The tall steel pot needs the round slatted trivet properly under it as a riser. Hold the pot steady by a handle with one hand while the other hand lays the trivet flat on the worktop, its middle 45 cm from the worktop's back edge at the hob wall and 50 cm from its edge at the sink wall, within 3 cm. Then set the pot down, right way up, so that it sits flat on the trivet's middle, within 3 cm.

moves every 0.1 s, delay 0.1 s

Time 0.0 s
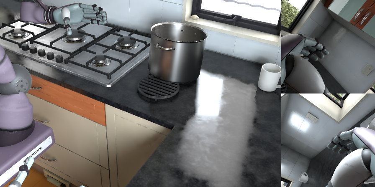C536 R455631357552499585585510448114t515476637i521609641m504609641r487610636l472611618e341576355 L455612504559512420420524445114t515524637i521391641m504391641r487390636l472389618e366571466

hold
L501500501
L503501502501499501500
L507504504502498502500
L513507507504496504500
L519510510505495506500e506498504
L525513514507493508500e507497505
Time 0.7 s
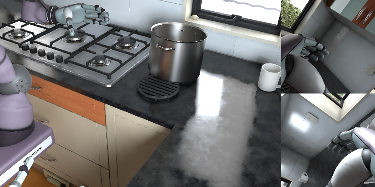C536 R455631357552499585585510448114t515476637i521609641m504609641r487610636l472611618e341576355 L457614505560516422421523444114t515524637i521391641m504391641r487390636l472389618e366571467

L530515517510492509500e508497506
L534518520512490510500e511496506
L537520523514489511500e513496506
L540522525515487513500e514495506
L542522527518486513500e515495506
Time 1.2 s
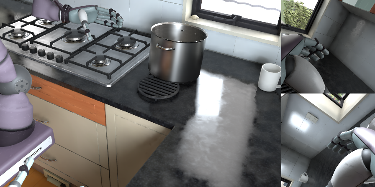C536 R455631357553499585585510448114t515476637i521609641m504609641r487610636l472611618e341577355 L471621513565535433425521438114t515524637i521391641m504391640r487390636l472389618e370569469

L544522527519486513500e517495507
L545520528521485513500e518495508
L545519528522485513500e519496508
L544516527524485512500e519496508
L543513525524485512500e519497509
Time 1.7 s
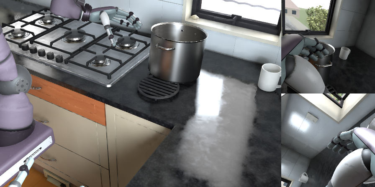C536 R455631357553499585585510448114t515476637i521609641m504609641r487610636l472611618e341576355 L487631524567559456432525431114t515524637i521391641m504391640r487390636l472389618e378567473

L542509522524485511500
L540504518524485510500
L538500514524485508500
L535496510523485507500
L531493506522486506500e516498512
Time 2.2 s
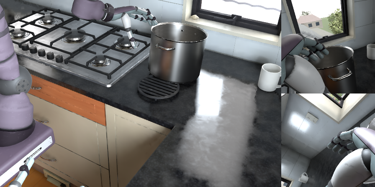C536 R455631357553499585585510448114t515476637i521609641m504609641r487610636l472611618e341576355 L505635535561579495442541429114t515524637i521391641m504391640r487390636l472389618e386566476

L527490502520486505500e515499512
L523487498519487504500e514499512
L520485495517488503500e514500510
L516485493515488503500e514500508
L512486491513489503500e513500508
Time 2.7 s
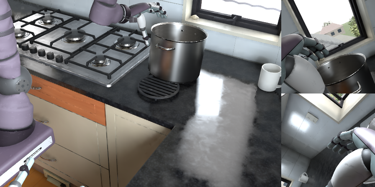C536 R455631357553499585585510448114t515476637i521609641m504609641r487610636l472611618e341576355 L514632537555580525451555432114t515524637i521391641m504391640r487390636l472389618e393565481

L509487490511490502500
L506488490509491502500
L504488490508492501500
L502490491506493501500
L501492492505495500500
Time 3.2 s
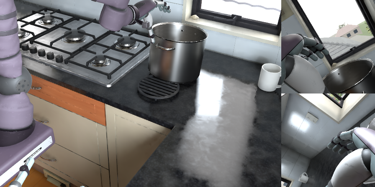C536 R455631357553499585585510448114t515476637i521609641m504609641r487610636l472611618e341576355 L518627534547576544459564435114t515524637i521391641m504391640r487390636l472389618e397565483

L500494495504496500500
L499496497
hold
hold
hold
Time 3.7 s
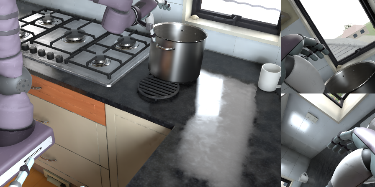C536 R455631357552499585585510448114t515476637i521609641m504609641r487610636l472611618e341576355 L518624532545574551462567436114t515524637i521391641m504391640r487390636l472389618e399565484

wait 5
L493503493t500490502i500512500m500512500r500512500l501509503
L489508487t500489502l501510503
L490520487t500488501i500511500m500512500r500512500l500511501
L496531494500501500500t500487500i500512500m500512500r500512500l500511500
L503539502t500487500i500512500m500512500r500512500l500511499
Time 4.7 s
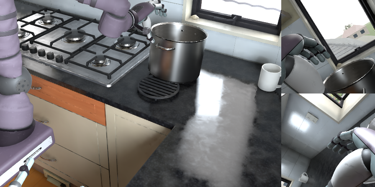C536 R455631357552499585585510448114t515476637i521609641m504609641r487610636l472611618e341576355 L515628529545573551462567436092t515511639i521404641m504404641r488404636l473402621e398565483

L508541509t500488500i500512500m500512500r500512500l500511500
L509536510t500488500i500512500m500512500r500512500l500511500
L507529509t500489500i500512500m500512500r500512500l500512500
L504518505t500491500i500512500m500512500r500512500l500511500
Li500512500m500512500r500512500l500512500
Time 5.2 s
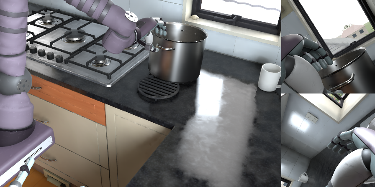C536 R455631357552499585585510448114t515476637i521609641m504609641r487610636l472611618e341576355 L518642532545574551461567437055t515493640i521423641m504423641r488422636l473419621e408567492

L500502501t500496500i500512500m500512500r500512500l500512500
Lt500495500i500506500m500505500r500505500l500506500
Lt500494500i500505500m500505500r500505500l500505500
Lt500492500
Lt500498499i500504499m500503499
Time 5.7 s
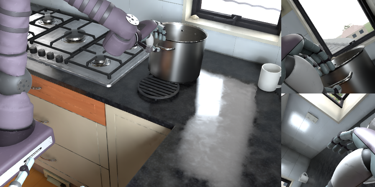C536 R455631357552499585585510448114t515476637i521609641m504609641r487610636l472611618e341576355 L519644532545574551461567437030t515483640i521438641m504438641r488437636l473435621e409568495

Lt501488497i500508497m500505498
R500499501 Lt500497500i500502500m500501500
R503499502502500501500 Lt500490499i500503499m500502500
R509499504505500502500 Lt499502501i500497501m500498501
R518498506509500503500 Lt500502501i500496501
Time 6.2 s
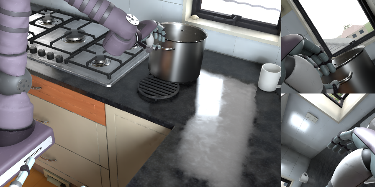C536 R455631357552498585585510448114t515476637i521609641m504609641r487610636l472611618e342576355 L519644532545574551461567437017t515474639i521443640m504441640r488439636l473436621e409568495

R527498510513500505500
R536497515518500507500 Lt500502501
R544497519523500510500
R551497525528500512500
R558498530532500514500
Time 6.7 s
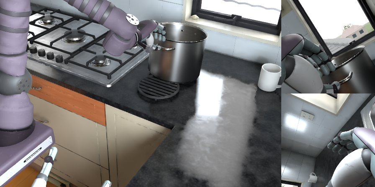C536 R467630361553486584584526452114t515476637i521609641m504609641r487610636l472611618e348579351 L519644532545574551461567437022t515477640i521440641m504440640r488439636l473436621e409568495

R563499537536500516500
R567501545540500519500e547521489
R569503553543500522500
R570506561546501525500
R568511569548501527500
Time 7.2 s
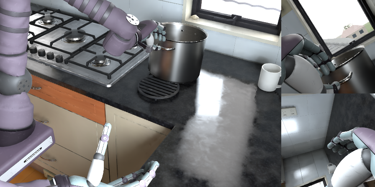C536 R493628375558459570574563476114t515476637i521609641m504609641r487610636l472611618e366586346 L519644532545574551461567437022t515477640i521440641m504440640r488439636l473436621e409568494

R565516577550501530500
R559522585551501533500
R551527591552501537500
R541533597551502539500
R531538601550502542500e556537529
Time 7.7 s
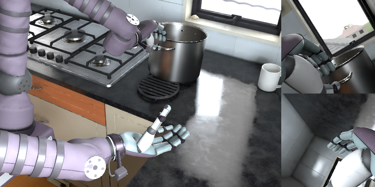C536 R523636407581451532537585537114t515476637i521609641m504609641r487610636l472611618e390598350 L519644532545574551461567437022t515477640i521440641m504440640r488439636l473436621e409568494

R520543604548503543500e553537534
R509546605545503545500e549537538
R497548604542503545500
R487548601538504545500
R479547595534504544500
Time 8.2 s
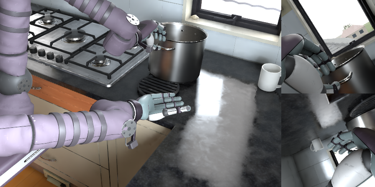C536 R531654443599489509499559581114t515476637i521609641m504609641r487610636l472611618e411612364 L519644532545574550461567437022t515477640i521440641m504440640r488439636l473436621e409568494

R473544588529504541500e528533540
R469540580525504538500e524534536
R468535570521504535500
R469529559518504531500
R471524549514503526500
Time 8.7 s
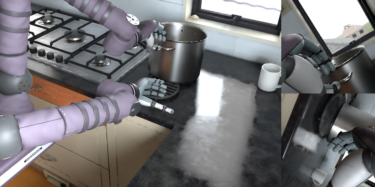C536 R521676481589545509484511598114t515476637i521609641m504609641r487610636l472611618e423624380 L519644532545574551461567437022t515477640i521440641m504440640r488439636l473436621e409568494

R475518538510503521500
R481513527507502515500e505513513
R488507515504501509500
hold
R497500502
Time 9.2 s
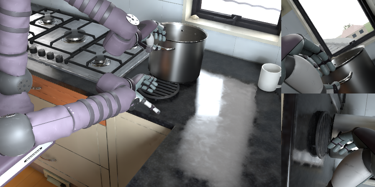C536 R512684494576564513487495599114t515476637i521609641m504609641r487610636l472611618e426630388 L519644532545574550461567437022t515477640i521440641m504440640r488439636l473436621e409568494

hold
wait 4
R498499499
R498498499
hold
R498498499
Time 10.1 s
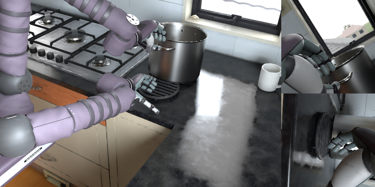C536 R512684495575564514486495599114t515476637i521609641m504609641r487610636l472611618e426631388 L519644532545574550461567437022t515477640i521440641m504440640r488439636l473436621e409568494

hold
hold
L502508505
L505517510500501500500
L508522514
L508520514t500494500i500505500m500505500r500505500l500505500
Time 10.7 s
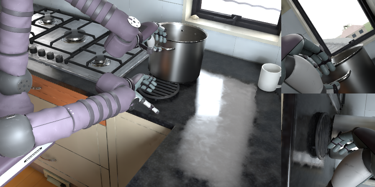C536 R512683494575564514486495599114t515476637i521609641m504609641r487610636l472611618e426631388 L520647534545574550461567437022t515477640i521440641m504440640r488439636l473436621e411569497

L507515510
L505511507t500494500i500505500m500505500r500505500l500505500
L503506504t500495500i500505500m500505500r500505500l500505500
Lt500495500i500505500m500505500r500505500l500505500
Lt500495500i500506500m500505500r500505500l500505500
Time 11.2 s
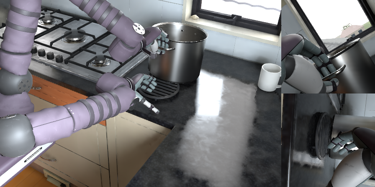C536 R512683494575564514486495599114t515476637i521609641m504609641r487610636l472611618e426631388 L523653538545574550461567437006t515469640i521447641m504447641r487446636l473443621e417572504

Lt500495500i500506500m500505500r500505500l500505500
Lt500499500i500501500m500500499r500506500l500507500
Lt501489496i499504497m500501498
Lt502479491i499509494m500504497
hold
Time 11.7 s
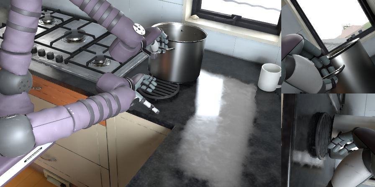C536 R512683494575564514486495599114t515476637i521609641m504609641r487610636l472611618e426631388 L523653538545574550461567437000t515464639i521453639m504452639r487453637l473452621e417572505

L499498500t503478491i499509496
Lt503477490i498511495m500503499r500502499
L499496500t503474488i498512494
L499495499
Lt503474489i499513494m501504499r501503499l500502500
hold
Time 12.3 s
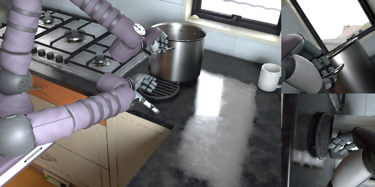C536 R512683494575564514486495599114t515476637i521609641m504609641r487610636l472611618e426631388 L523653538545574551461567437000t515462638i521454639m504455638r487454637l472452621e418572505

Lt504473488m500504498r501504499l500503499
Lt503472488m500504498r500504499l500503499
Li496513493m500504498l501503499
L499495500499501500500i496514493
L500492502498500501500r501504498
L502487507496500502500
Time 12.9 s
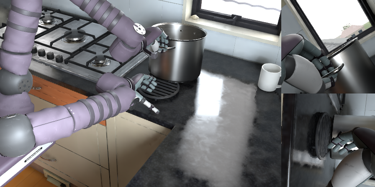C536 R512683494575564514486495599114t515476637i521609641m504609641r487610636l472611618e426631387 L524653538545574550460567437000t515461638i520454639m504456638r487454637l473455620e417572505

L505481511493500503500
L507477515491500505500
L509474518490500506500
L510471519490500506500r501505498
L510472518490500505500r502507496l499498501
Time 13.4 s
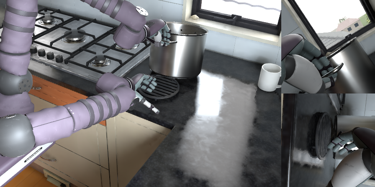C536 R512683494575564514486495599114t515476637i521609641m504609641r487610636l472611618e426631387 L526648542540580544457559431000t514459638i520454640m504456639r487456637l473457620e414570501

L509476515492501504500t505474488m500505497
L507481511493501503500
L504485507r501505497
L501490504m501505498
L499492500
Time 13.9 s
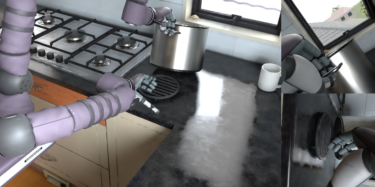C536 R512683495575564514486495599114t515476637i521609641m504609641r487610636l472611618e426631387 L530640548535587534453548426000t513459638i520453640m504456638r488457636l473456620e413570501

L498495499
hold
hold
R493500512500502500500
R487502526500504500500
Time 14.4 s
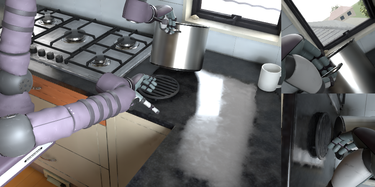C536 R512683494575564514486495599114t515476637i521609641m504609641r487610636l472611618e426631387 L530640549535587533453547425000t514459638i520453640m504456639r488457636l473457620e413570501

R478504545500507500500 Ll500498501
R473506558500510500500
R470505565500511500500
R470503566500511499500 Lr501506496
R474501561501510499500
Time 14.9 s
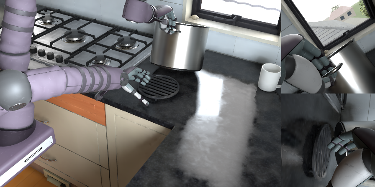C536 R505687511576565506496495600114t515476637i521609641m504609641r487610636l472611618e420615411 L530640549535587533453548425000t514459638i520453640m504456639r488457636l473457620e413570501

R477502554501509499500
R484506545500508499500 Ll500497502
R490511536500506499500
R498516526
R505519518
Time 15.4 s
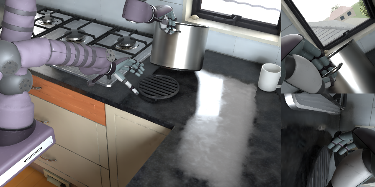C536 R497690533576565497509495599114t515476637i521609641m504609641r487610636l472611618e405612443 L530640549535587533453548425000t514459638i520453640m504456639r487457636l473457620e413570501

R512516508
R517511500
R520505491
R521501486
R526500477
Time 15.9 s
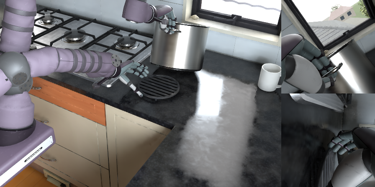C536 R502695536576565496509495599114t515476637i522611640m504609641r487610636l472611618e409622445 L530640549535587533453548425000t514459638i520453640m504456639r487457636l473457620e413570501

R532500469i499496501
R539500461500501499500
R545500456500502498500t500504502m500495500r500495500l500496502
R549500453500504496500i499496501
R550501453499506494500t499500500m500495500r500495500 Lr502506496l499497502
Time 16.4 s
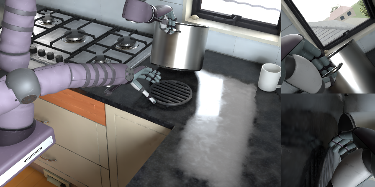C536 R516695523577564496510495599114t515476638i522613639m504607640r488607636l472609619e418628434 L530640549535587533453547426000t514459638i520453640m504456639r487457636l473457620e413570501

R549501455499507493500t500502501i499494502m500502500r500497500l500498501 L498496499
R547500458499507492500
R541500463499506493500m500502500
R534500468499505494500 Lr501505496
R525500476
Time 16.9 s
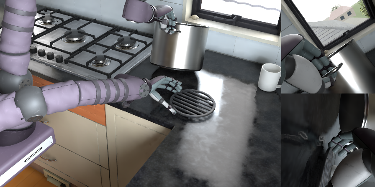C536 R535695506582557489517494598114t515478638i522612640m504607640r488603636l472606621e424638426 L530639549535587533453547425000t514459638i520453641m504456639r488457636l473457620e413570501

R518499482
R510499489t499501500
hold
Rt499504501i500495500m500497500r500497500l500498500
Rl500497500
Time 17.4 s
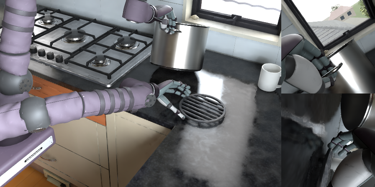C536 R542695501583555487519495598114t515478638i521610641m504607640r488603636l472606621e426645424 L530639549535587533453547425000t514459638i520453641m504456639r488457636l473457620e413570501

R499498499500501500500 Ll500496501
hold
hold
Rt499502501
R495499500t500501500i500498500 Lr501505497
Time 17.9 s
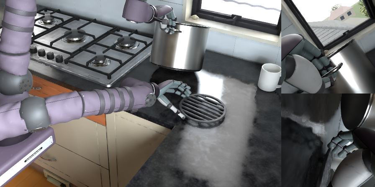C536 R542695501583555487519495598112t515479638i522609640m504604640r488600636l472603621e425645424 L530639549535587533453547425000t514459638i520453641m504456639r488456636l473456620e413570501

R491499501t500501500i500501500
R484499501500501499500t500498499i500503500m500502500r500502500l500500501
R477499498499501499500t500494498i500503500m500505500r500506500l500501501
R473500491499502498500i499500500m500505500r500509500l500508497
R473500481499503498500r500507500e468442533
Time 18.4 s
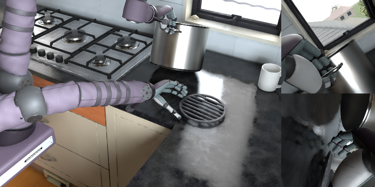C536 R537695501583554486520495598114t515476637i522612640m504608641r488605636l472604621e424637426 L530639549535587533453548425000t514459638i520453641m504456639r488456636l473456620e413570501

R475499472499505498500t501500500i500498501e464448538
R479497463500506498500t500501500i500499501e465458533
R484496458499506497500
R492497462499505497500
R501498471499504498500
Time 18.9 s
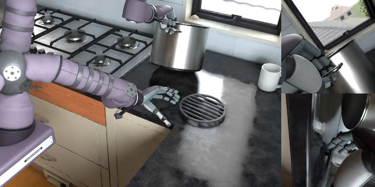C536 R528696489584551481525495597114t515476637i521610641m504609640r488610636l472611618e411616439 L530640549535587533453547425000t514459638i520453641m504456639r488456636l473456620e413570501

R511499482t501500500
R519499491
R527500496t501500500
R533499499t501500500i499499500
R537499499
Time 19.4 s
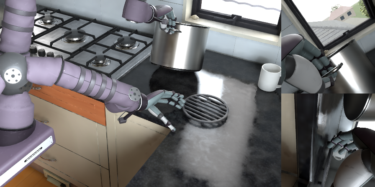C536 R534696484584550479527495596114t516476637i522610641m503609640r488610636l472611618e412617436 L530639549536587533453547425000t514459638i520453641m504456639r488456636l473456620e413570501

R537498498m501500500
R532497496
R526497494i498500500m502500500
R516497493 Ll500497502
R508497495
